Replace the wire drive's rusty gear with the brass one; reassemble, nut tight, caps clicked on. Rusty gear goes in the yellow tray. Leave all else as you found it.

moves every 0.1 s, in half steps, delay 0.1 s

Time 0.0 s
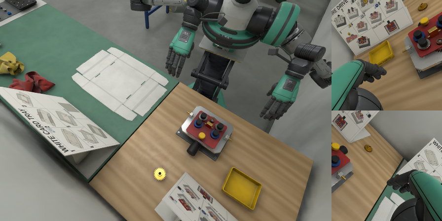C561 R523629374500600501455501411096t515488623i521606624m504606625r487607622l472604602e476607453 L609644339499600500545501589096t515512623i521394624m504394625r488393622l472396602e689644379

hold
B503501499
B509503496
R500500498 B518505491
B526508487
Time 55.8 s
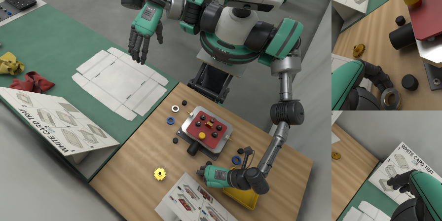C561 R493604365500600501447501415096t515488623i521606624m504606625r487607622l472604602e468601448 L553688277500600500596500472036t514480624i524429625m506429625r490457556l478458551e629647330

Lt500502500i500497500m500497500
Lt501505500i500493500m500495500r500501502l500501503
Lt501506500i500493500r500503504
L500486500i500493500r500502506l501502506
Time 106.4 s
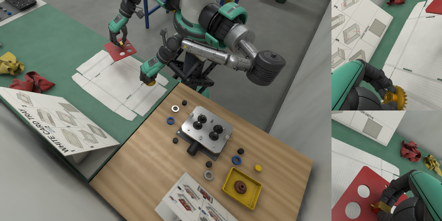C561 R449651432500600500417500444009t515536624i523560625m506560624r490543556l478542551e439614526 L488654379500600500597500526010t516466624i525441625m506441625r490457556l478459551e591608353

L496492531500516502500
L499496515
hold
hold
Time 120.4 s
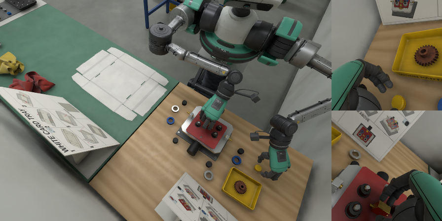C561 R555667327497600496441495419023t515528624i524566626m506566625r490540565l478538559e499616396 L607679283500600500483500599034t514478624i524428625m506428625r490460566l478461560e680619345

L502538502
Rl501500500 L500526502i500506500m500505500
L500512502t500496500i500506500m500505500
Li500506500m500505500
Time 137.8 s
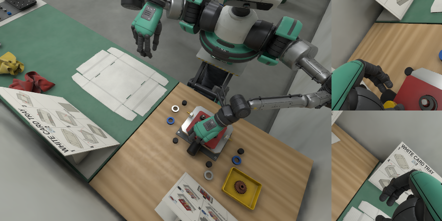C561 R493604365500600500447500415023t515528624i524566626m506566625r490540566l479539560e468601447 L541666313500600499592500539036t525479624i523428625m507428625r490460566l478461559e647609330

L496502472t489501500
L487500476t488495500
L479500486t489490499
L474500495t493486499
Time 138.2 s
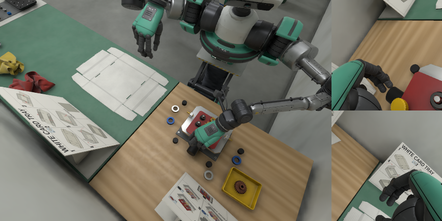C561 R493604365500600500447500415023t515528624i524566626m506566625r490540566l479539560e468601447 L540666308500600500592500540047t513490625i523428625m507428625r490460566l478461559e647610330

L477498507t498485499
L479496515t504486499
L486496521t508488499
L491498526t512491500
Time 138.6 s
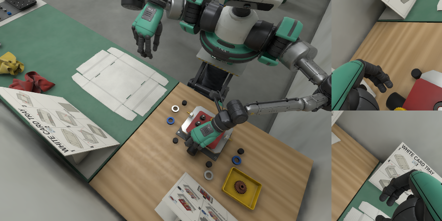C561 R493604364500600501447501415023t515528624i524566626m506566625r490540566l479539560e468601447 L537666308500600499592500539035t502478623i523428625m507428625r490460566l478461559e643610329

L498498531t515495500
L507500531t517499501
L517502531t518506503e519494504
L529504520t515513504
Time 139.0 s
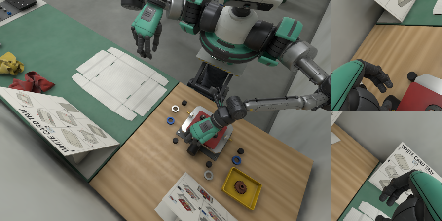C561 R493604365500600501447501415023t515528624i524566626m506566625r490540566l479539560e468601447 L537665313500600499592500539019t513462620i523428625m507428625r490460566l478461559e644609329

L540504506t508517504
L543502493t502514502
L531502493t496508501
Lt492501500
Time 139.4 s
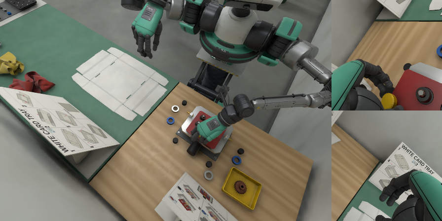C561 R493604365500600500447500415023t515528624i524566626m506566625r490540566l479539560e468601447 L545666314500600499592500539036t524479624i523428625m507428625r490460566l478461559e651609331

Lt492498500
hold
hold
L500498500502464500500
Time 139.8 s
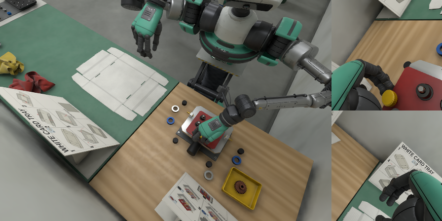C561 R493604365500600500447501415023t515528624i524566626m506566625r490540566l479539560e468601447 L545666314500600499592500539035t516479625i523428625m507428625r490460566l478461559e652610331

L500498500502426500500
L498498502500404500500e456470495
L498498500498400498500
L498498498498400498500
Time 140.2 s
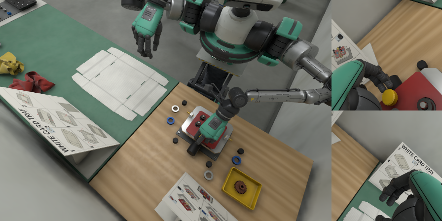C561 R493604365500600500447500415023t515528624i524566626m506566625r490540566l479539560e468601447 L545666314500600501563499578035t515478625i523428625m507428625r490460566l478461559e648607331

L500500498498398498500e413480496
L500500498500398498500
L500498500500398498500
L498498500500398498500e408504507
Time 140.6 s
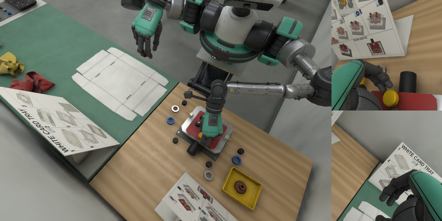C561 R493604365500600500447500415023t515528624i524566626m506566625r490540566l479539560e468601447 L545666313500600501498499600035t515478625i523428625m507428625r490460566l478461559e631603330

L500498500498398498500t500497500i500502500m500502500e407502514
L500498500500400498500t500495500i500505500m500505500e409484523
L500500502500404498500t500495500e416474530
L500496500500434498500t500495500i500505500m500505500e444476524
